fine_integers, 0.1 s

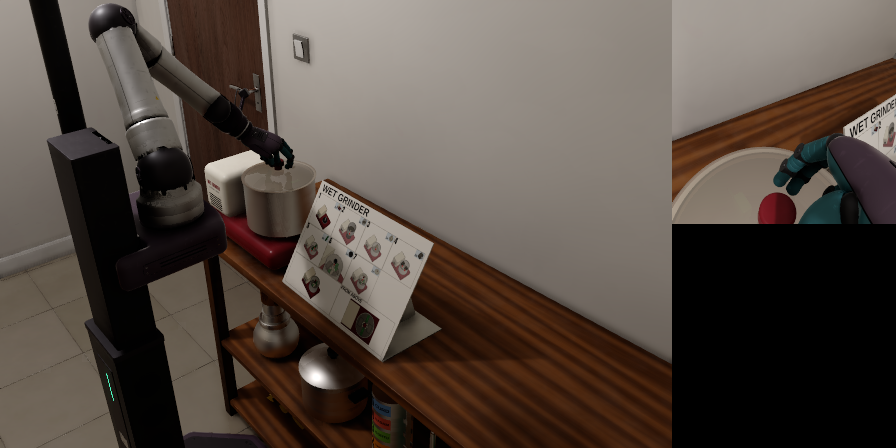R 480 207 276, 37 20 -91, 50 -86 1, 46, tips 15 16 124, 24 77 125, 6 78 125, -10 40 61, -21 39 55. Base. Camera -463 -1246 1054, 54 68 -50, 77 -63 -3
47990,20731,27561,-28705,-7771,-6350,4609,1462,1609,12435,2372,7673,12516,649,7764,12544,-994,4039,6143,-2131,3927,5533,0,0,0

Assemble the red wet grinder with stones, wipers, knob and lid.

47307,20359,29874,-28707,-7773,-6349,4609,1476,1536,12436,2326,7669,12512,643,7746,12545,-994,4039,6343,-2132,3927,5833,-10,-12,1
